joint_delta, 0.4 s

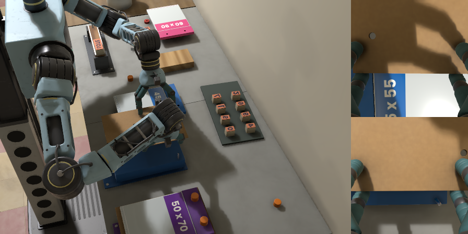R joints -21 65 21 125 91 -91 25, 342 -304 108, -1 41 -91, 100 1 0, 98, tips 19 -57 131, 19 57 131, -19 57 131, -19 -57 131. L joints 49 0 -65 98 -127 91 -99, 360 -156 108, 0 -40 -92, -100 -1 0, 98, tips 19 57 131, 19 -58 131, -19 -58 131, -19 57 132. Torso joints 683. Base. Camera 162 -1129 1101, 18 66 -73, 97 -26 0

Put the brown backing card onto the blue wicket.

R412436618426477440355499t500500500i500500500m500501500r500500500 L506383447371454442524499t500500500i500500500m500501500r500501499 B500500500
